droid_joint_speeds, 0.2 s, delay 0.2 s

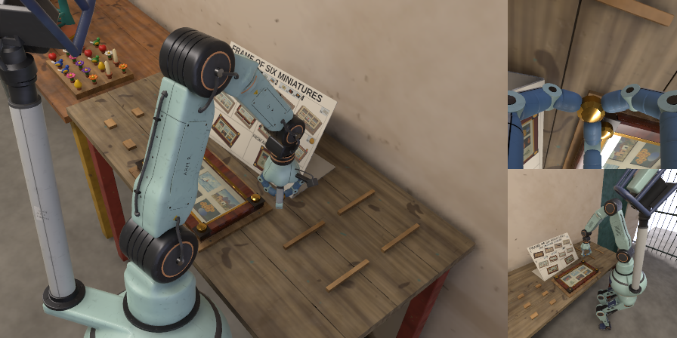R joints 27 10 127 10 33 -166, 320 -164 72, 4 0 -100, -67 75 -2, 21, tips 0 -20 132, 16 9 132, -15 9 132. Torso joints 220. Base. Camera -608 -363 1075, 70 20 -69, 29 -96 1

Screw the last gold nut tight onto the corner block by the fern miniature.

[-0.69, -0.18, 0.24, -0.19, -0.11, 0.18, 0.96, 0.000, 0.000, 0.000, 0.000, 0.000, 0.000, 0.000, 0.000, 0.000, 0.000, 0.000, 0.000, 0.00]
